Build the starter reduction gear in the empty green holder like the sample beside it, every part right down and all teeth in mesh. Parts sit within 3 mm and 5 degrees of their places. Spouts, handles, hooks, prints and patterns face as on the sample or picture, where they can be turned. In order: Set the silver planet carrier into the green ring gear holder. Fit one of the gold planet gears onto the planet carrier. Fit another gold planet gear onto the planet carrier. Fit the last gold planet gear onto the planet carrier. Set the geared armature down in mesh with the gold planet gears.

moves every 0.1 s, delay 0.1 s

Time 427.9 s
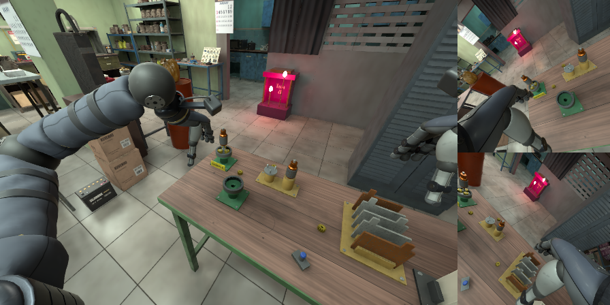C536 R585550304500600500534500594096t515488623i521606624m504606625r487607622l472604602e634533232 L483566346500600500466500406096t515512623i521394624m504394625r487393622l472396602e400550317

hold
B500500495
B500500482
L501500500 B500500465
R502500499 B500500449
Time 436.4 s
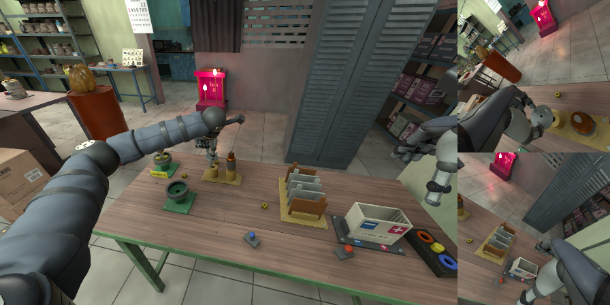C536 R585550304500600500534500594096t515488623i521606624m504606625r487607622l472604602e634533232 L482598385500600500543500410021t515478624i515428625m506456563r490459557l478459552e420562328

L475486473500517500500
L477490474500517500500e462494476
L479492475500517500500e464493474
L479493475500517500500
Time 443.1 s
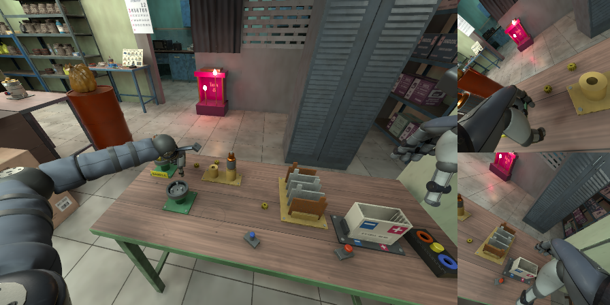C536 R585550304500600500534500594096t515488623i521606624m504606625r487607622l472604602e634533232 L452622388500600500509500400030t515484624i515422625m506456574r490460566l478461559e393566309

L510491516500508500500
L513489522500512500500t500495500i500505500
L515490525500514501500
L515494525501514500500t500491498i500509498m500500498r500500498l501500499
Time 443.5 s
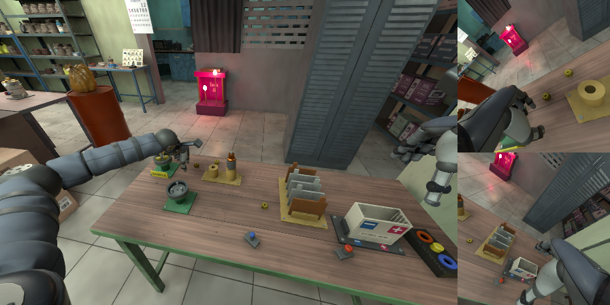C536 R585550304500600500534500594096t515488623i521606624m504606625r487607622l472604602e634533232 L455619393500600500498500400023t515480624i515427626m506456574r490460566l478461559e396567312

L513501522501512500500t500498500i500503500m499500500r500500499l501500500e515499512
L507509513500507500500t500493499i501508499m500500499r500500498l500500499
L502514505500503500500t500504501i500496501m500500502r500500501l500500501
L500511500m500500501
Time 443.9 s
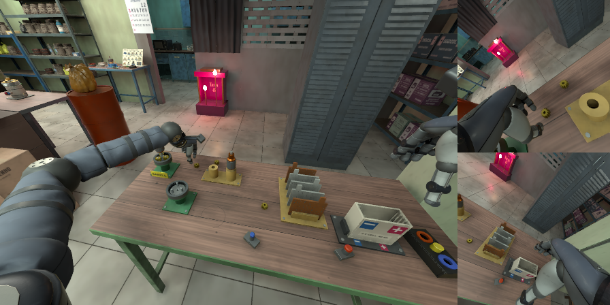C536 R585550304500600500534500594096t515488623i521606624m504606625r487607622l472604602e634533232 L460619402500600500481499402015t515474624i515432625m506457573r490460565l479461559e403567318

hold
hold
hold
hold
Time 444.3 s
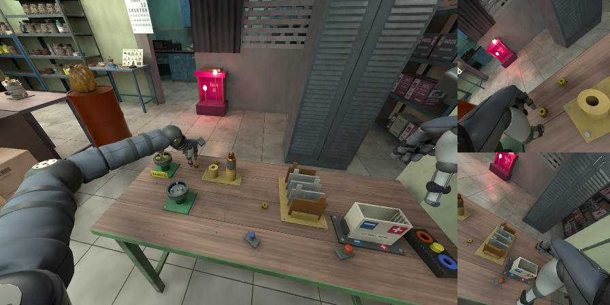C536 R585550304500600500534500594096t515488623i521606624m504606625r487607622l472604602e634533232 L460622402500600500481500402020t515478625i515429625m506457574r490460566l479461559e403568318

L504509507
L507517512
L506518509
L502514503
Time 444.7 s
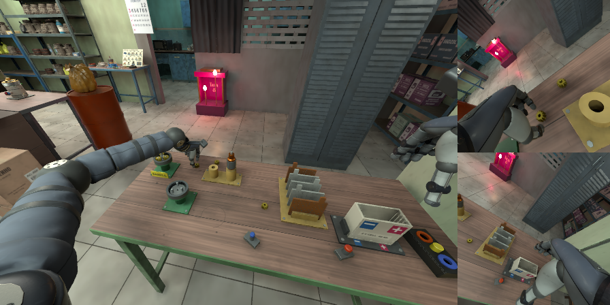C536 R585550304500600500534500594096t515488623i521606624m504606625r487607622l472604602e634533232 L462627406500600499481499402020t515478625i515428626m506457574r490460566l479461559e406570319

L500508500
L499503500
hold
hold
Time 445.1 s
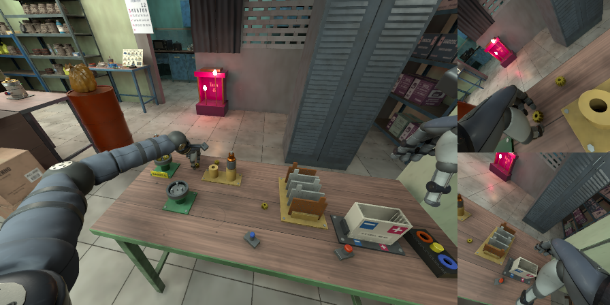C536 R585550304500600500534500594096t515488623i521606624m504606625r487607622l472604602e634533232 L462630406500600500481500402020t515478625i515428626m506457574r490460566l479461559e407571320

hold
hold
L500499499500501500500t500494500i500504500
L501499499500502500500i500505500
L501499500t500494500i500505500
